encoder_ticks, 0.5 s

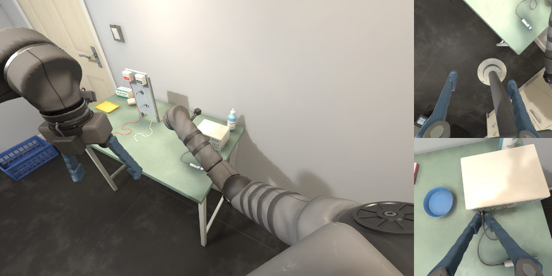R joints 41 1 -17 74 120 127 -163, 675 -247 838, 27 -38 -88, -80 -59 0, 8. L joints 115 31 -98 115 -101 103 -153, 416 75 1091, 0 0 -100, -38 -92 0, 124. Camera 95 -36 1432, 66 -31 -68, -43 -90 0
2509,2061,1859,2894,3417,3499,193,8,3360,2396,933,3357,904,3225,309,124

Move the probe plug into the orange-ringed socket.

2497,2056,1842,2919,3397,3531,187,0,3360,2396,933,3357,904,3225,309,124
